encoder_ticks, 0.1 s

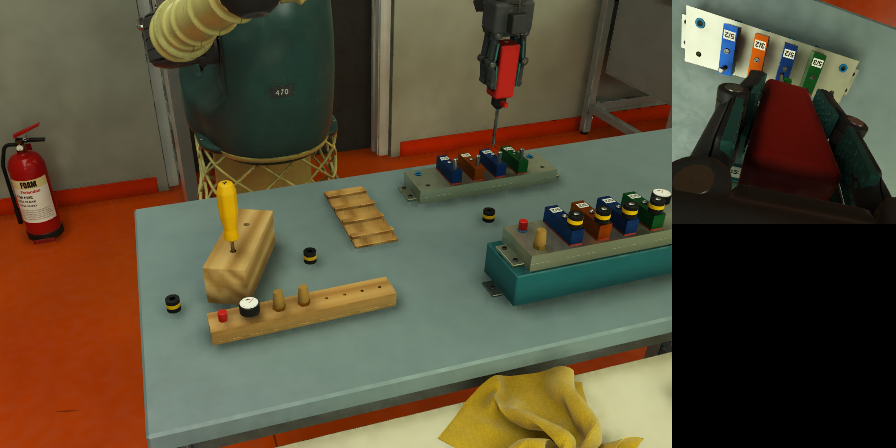R joints 114 -8 91 83 114 91 -87, 562 366 237, -1 0 -100, 3 100 0, 42. Torso joints 556. Base. Camera 1681 -320 677, -82 25 -52, 30 95 -2
3341,1960,3084,2991,3343,3080,1056,42,556,0,0,2048

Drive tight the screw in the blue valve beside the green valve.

3341,1958,3084,2990,3342,3078,1056,32,556,0,0,2048
